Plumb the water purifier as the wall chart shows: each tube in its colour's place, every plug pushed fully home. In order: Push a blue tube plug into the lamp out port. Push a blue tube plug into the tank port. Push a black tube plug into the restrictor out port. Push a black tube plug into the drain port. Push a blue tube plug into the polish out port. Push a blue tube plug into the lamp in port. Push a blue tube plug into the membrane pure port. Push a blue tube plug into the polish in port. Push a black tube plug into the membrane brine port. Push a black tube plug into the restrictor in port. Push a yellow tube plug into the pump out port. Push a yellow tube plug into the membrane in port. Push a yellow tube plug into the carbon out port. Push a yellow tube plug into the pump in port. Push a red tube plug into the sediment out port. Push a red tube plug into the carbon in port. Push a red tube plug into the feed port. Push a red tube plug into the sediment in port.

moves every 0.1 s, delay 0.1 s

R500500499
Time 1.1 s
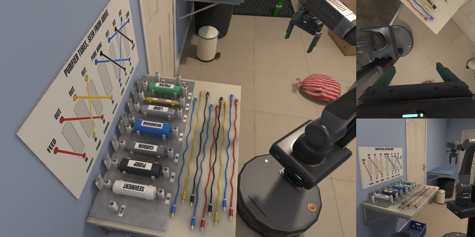C552 R634663480500600500445500584110e665608393

B501501497
B502503488
B505505477
B508507465
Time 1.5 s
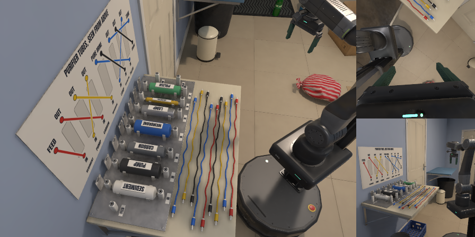C552 R635663480500600500448500585110e665608392

R499499498 B510510455
B511512445
B513513438
B515514432
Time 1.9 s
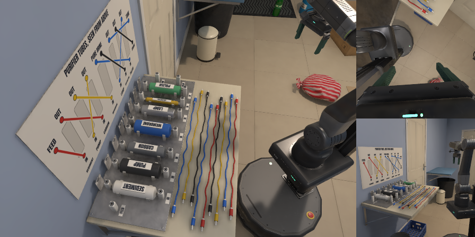C552 R645663478500600500461500592110e661608388

B516515427
B517516424
B517516423
B517515424
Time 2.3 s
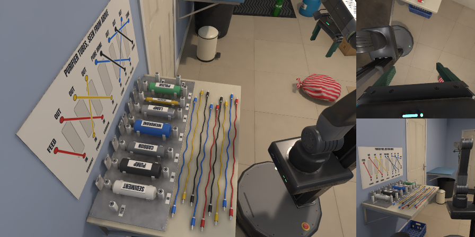C552 R658663473500600500482500598110e654608382

B516515428
B515514433
B513513439
B511511446
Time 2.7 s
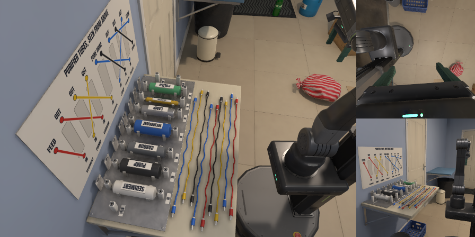C552 R669663466500600500504500600110e645608377

B509509456
B507507466
B505505477
B502503489
